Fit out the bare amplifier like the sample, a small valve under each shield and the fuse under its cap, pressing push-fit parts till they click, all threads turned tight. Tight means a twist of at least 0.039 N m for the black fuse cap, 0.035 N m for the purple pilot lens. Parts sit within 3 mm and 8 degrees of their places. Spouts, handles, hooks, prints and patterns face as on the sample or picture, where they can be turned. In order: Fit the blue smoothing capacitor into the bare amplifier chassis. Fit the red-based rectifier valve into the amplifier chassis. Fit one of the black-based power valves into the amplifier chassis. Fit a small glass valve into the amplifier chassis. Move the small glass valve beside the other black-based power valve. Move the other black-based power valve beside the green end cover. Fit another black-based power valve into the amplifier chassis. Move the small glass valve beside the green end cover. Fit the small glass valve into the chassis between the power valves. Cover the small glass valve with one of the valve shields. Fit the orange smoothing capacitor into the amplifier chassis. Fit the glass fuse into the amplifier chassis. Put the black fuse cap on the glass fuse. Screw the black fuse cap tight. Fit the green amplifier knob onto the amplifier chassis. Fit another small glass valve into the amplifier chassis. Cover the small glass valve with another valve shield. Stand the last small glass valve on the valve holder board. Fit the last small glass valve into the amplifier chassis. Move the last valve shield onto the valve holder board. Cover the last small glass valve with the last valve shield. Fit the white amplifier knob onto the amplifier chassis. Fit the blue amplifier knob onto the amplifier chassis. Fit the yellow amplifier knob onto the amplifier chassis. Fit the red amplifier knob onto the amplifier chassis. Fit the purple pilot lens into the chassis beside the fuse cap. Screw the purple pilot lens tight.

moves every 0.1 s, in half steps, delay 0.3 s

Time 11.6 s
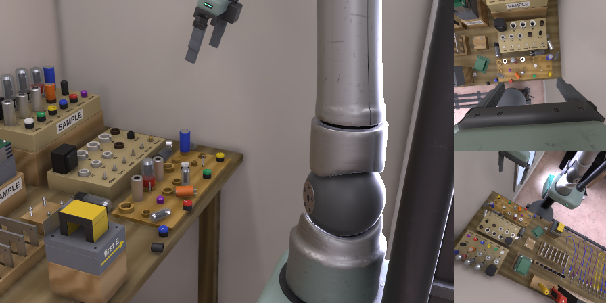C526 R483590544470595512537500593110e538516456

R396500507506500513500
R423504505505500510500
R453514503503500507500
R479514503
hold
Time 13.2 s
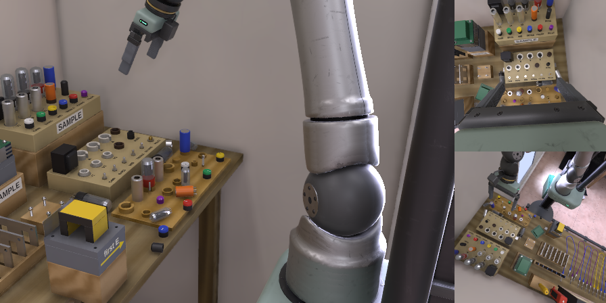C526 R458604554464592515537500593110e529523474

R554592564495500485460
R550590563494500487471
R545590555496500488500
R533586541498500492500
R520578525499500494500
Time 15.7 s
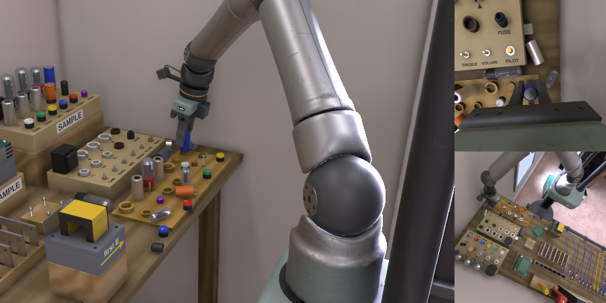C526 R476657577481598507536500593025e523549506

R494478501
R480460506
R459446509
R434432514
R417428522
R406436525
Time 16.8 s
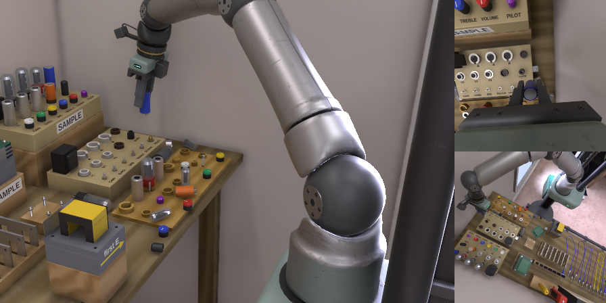C526 R446634584481598507536500593025e506559506

R462538511
R482526505
R496510502
hold
hold
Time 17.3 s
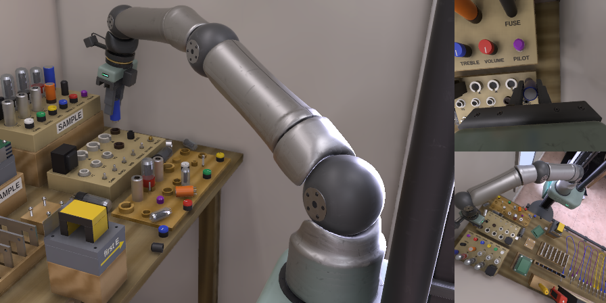C526 R432643588481598507536500593025e496579510

R501500498
hold
hold
R501500498
R503502495501500503500
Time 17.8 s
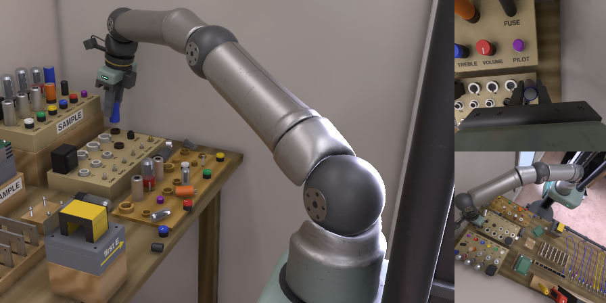C526 R432644588481598508536500593025e496579510

R502508497
R501512498
R500516500
R501514498
R500514500
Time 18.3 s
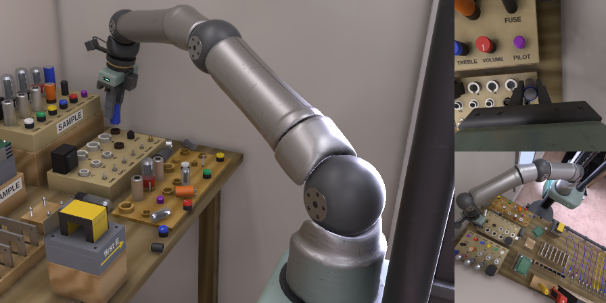C526 R432645587479598508536500593025e497577510

R500516500
R500530500
R500544500500500500500
R499558502
R499572502
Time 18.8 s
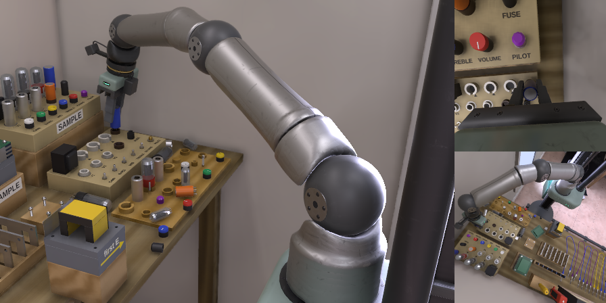C526 R432647587479597509536500593025e497577510

R499574502
R497506505498500499500
hold
hold
hold
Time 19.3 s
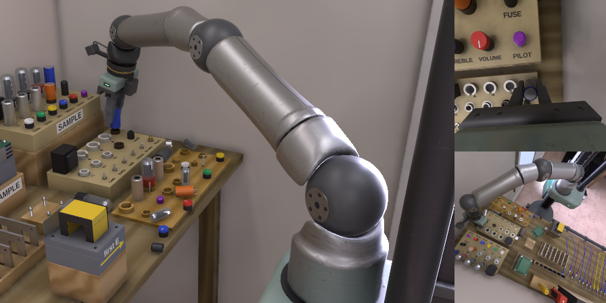C526 R432647587479597510537498593025e496576510

R499506502500500500500
hold
R500504500
hold
hold
R500498500
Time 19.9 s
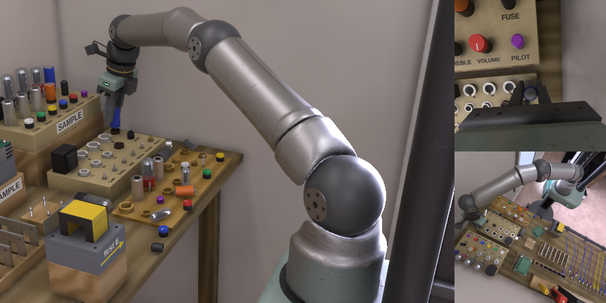C526 R432647588479597510537499593025e497576510

R500492500
R500488500
R500488500
hold
hold
hold
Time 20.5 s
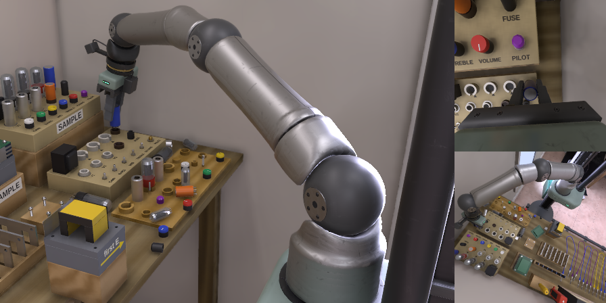C526 R432646588479597510536499593025e497576509

R499500494498500499500
R499500490497500498500
R500500493497500498500
R501502498
R500508500
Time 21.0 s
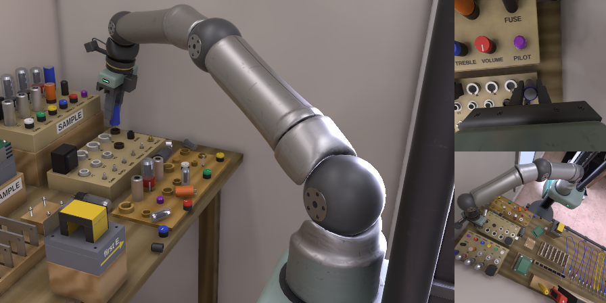C526 R432645587480598508537500593025e496576509

R500512500
R500516500
R500516500
R500516500
R500518500
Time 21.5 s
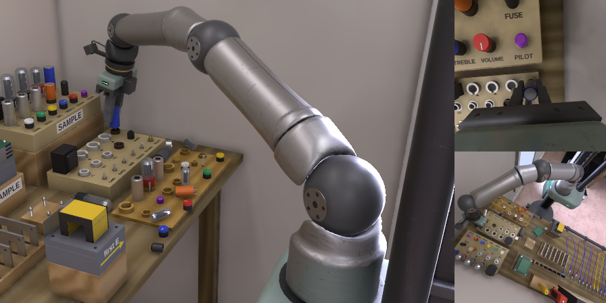C526 R432647587480598508536500593025e496577509

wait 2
R501530498
R501542498
R500552500
R500562500
R500556500
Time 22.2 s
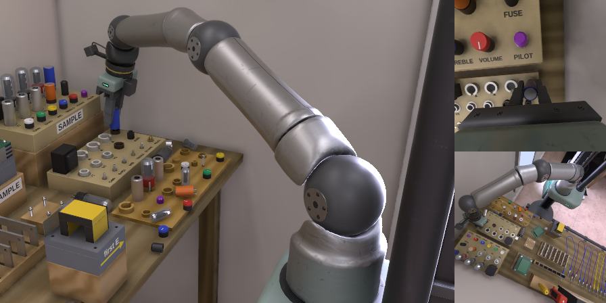C526 R432648587480598508537500593025e496577510

hold
hold
R498532499
R500510500
R501506498
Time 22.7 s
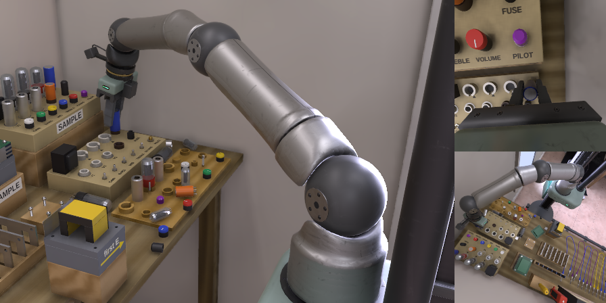C526 R432649587480598509537500593025e496578510

R501504498500500500510
R501504498498500499509
hold
R500502500500500500500
R500498500
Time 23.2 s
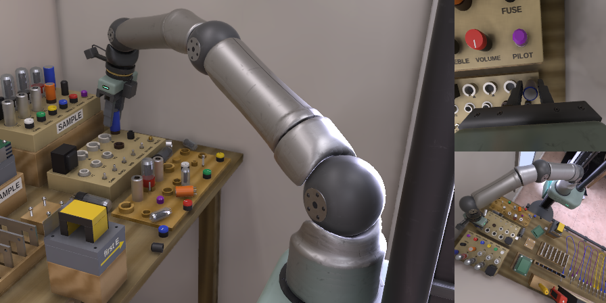C526 R432649586480598508537500593035e496578510

R500488500
R500474500
R501452498501498498500
R504438493502490494500
R514446478504472486500
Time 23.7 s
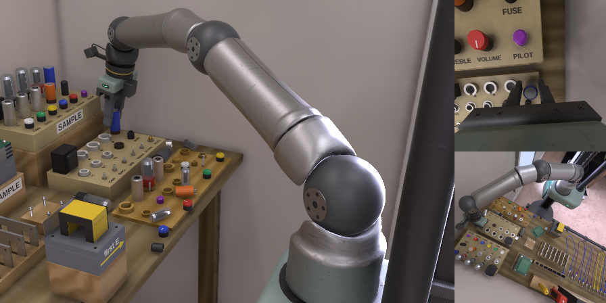C526 R432647586480598508537500593034e496577509

R524468463506454475500
R533484450504438467500
R538496441501428462508
R540500438497424465500
R540500438490422467500
